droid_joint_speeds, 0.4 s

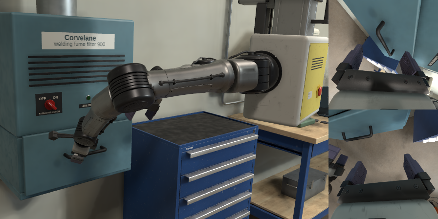R joints 82 -9 -91 86 -127 89 107, 491 188 228, 48 5 -87, -16 -98 -14, 94. L joints 86 68 -119 92 -30 5 2, 582 405 130, 69 -43 -58, 26 -60 76, 94. Torso joints 541. Base. Camera -339 1197 550, 56 -80 -22, -81 -58 4

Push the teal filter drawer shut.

done
